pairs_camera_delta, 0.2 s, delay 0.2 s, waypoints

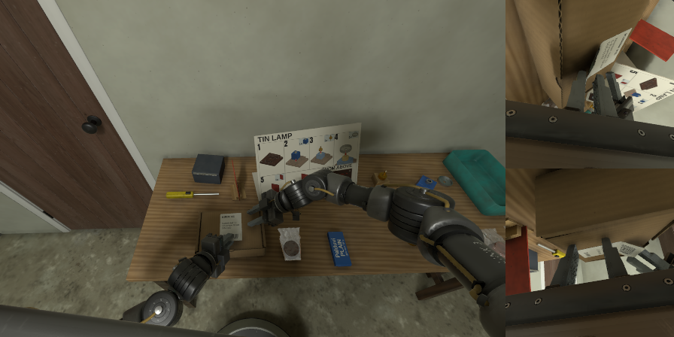R -5 175 793, -71 46 52, 6 78 -62, 34. L -77 233 735, 38 -18 91, -4 -98 -18, 13. Base. Head 6 50. Camera 810, 0 -64 -77

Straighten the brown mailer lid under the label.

R: position x=+1 y=+2 z=+3 rotation rx=-0.2 ry=+0.5 rz=+0.1 grip=+1 | L: position x=+0 y=+1 z=-1 rotation rx=-0.3 ry=+0.0 rz=+0.0 grip=+4 | base forward=+0 left=+0 turn_left=+0.0 | head pan=-0.1 tilt=+0.0
